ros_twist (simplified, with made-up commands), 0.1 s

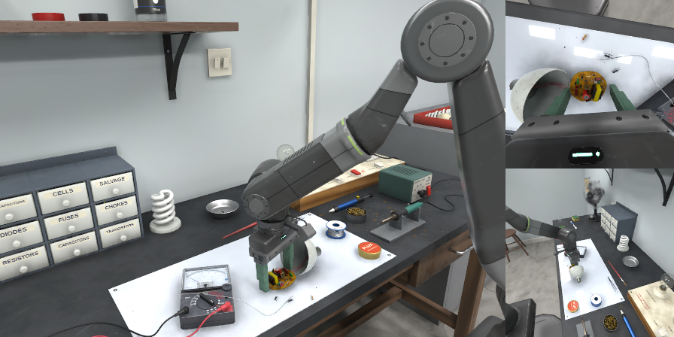R 243 -419 17, -7 -2 -100, 97 23 -7, 76. Camera 663 102 500, -54 -77 -33, -81 58 -3

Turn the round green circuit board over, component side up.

twist: {linear: {x: -0.003, y: 0.002, z: 0.025}, angular: {x: 0.00, y: 0.00, z: 0.00}}
gripper: {position: 0.076}
